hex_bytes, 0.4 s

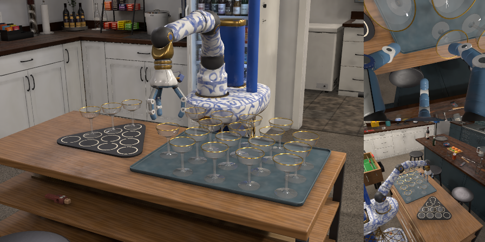R -65 441 1440, 1 98 -18, 36 -17 -92, 90, tips 0 -53 146, 46 26 146, -46 26 146. Base. Camera 633, -1 31 95, 100 2 0

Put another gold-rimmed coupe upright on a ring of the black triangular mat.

969B0D9D27D18147FD5C9800800800800800800800800800800800800
